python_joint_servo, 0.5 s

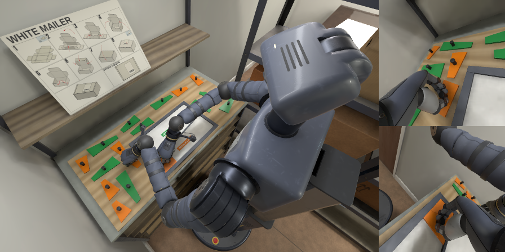R joints 53 17 -87 94 68 -50 -29, 385 99 39, 6 2 -100, -17 98 1, 7, tips 15 33 124, 24 54 125, 6 56 125, -10 43 56, -22 42 51. L joints 16 13 -25 97 -17 -92 66, 534 222 32, 0 0 -100, -71 -71 0, 7, tips 15 -34 124, 24 -55 125, 6 -57 125, -10 -40 62, -21 -40 56. Torso joints 827. Base. Camera 83 324 889, 34 -45 -83, -79 -62 1
right.servo_j([0.917, 0.294, -1.511, 1.643, 1.185, -0.868, -0.509])
right.gripper.move(0.007)
right.move_thumb(0.015, 0.033, 0.124)
right.move_index(0.024, 0.054, 0.125)
right.move_middle(0.006, 0.056, 0.125)
right.move_ring(-0.010, 0.043, 0.056)
right.move_little(-0.022, 0.042, 0.051)
left.servo_j([0.273, 0.220, -0.432, 1.697, -0.289, -1.607, 1.155])
left.gripper.move(0.007)
left.move_thumb(0.015, -0.034, 0.124)
left.move_index(0.024, -0.055, 0.125)
left.move_middle(0.006, -0.057, 0.125)
left.move_ring(-0.010, -0.040, 0.062)
left.move_little(-0.021, -0.040, 0.056)
torso.move(0.827)
base.move(0.000, 0.000, 0.000)

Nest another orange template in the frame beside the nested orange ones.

right.servo_j([0.934, 0.299, -1.501, 1.671, 1.189, -0.890, -0.487])
right.gripper.move(0.021)
right.move_thumb(0.015, 0.024, 0.124)
right.move_index(0.024, 0.065, 0.125)
right.move_middle(0.006, 0.067, 0.125)
right.move_ring(-0.010, 0.043, 0.058)
right.move_little(-0.022, 0.041, 0.053)
left.servo_j([0.283, 0.221, -0.426, 1.725, -0.285, -1.640, 1.138])
left.gripper.move(0.000)
left.move_thumb(0.016, -0.042, 0.121)
left.move_index(0.022, -0.049, 0.123)
left.move_middle(0.006, -0.052, 0.123)
left.move_ring(-0.010, -0.040, 0.058)
left.move_little(-0.021, -0.041, 0.052)
